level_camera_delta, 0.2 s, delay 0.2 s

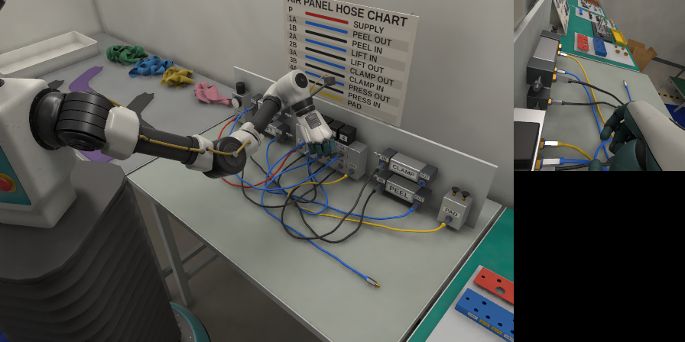R 154 721 957, 22 97 7, 32 -1 -95, 15, tips 18 26 107, 17 68 108, 7 43 74, -10 40 66, -21 39 59. Base. Camera 854, -5 63 78, 100 7 0

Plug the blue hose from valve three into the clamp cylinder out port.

R499500499500500500501t500500500i500499500m500500500r500500499l500500499 B502450382
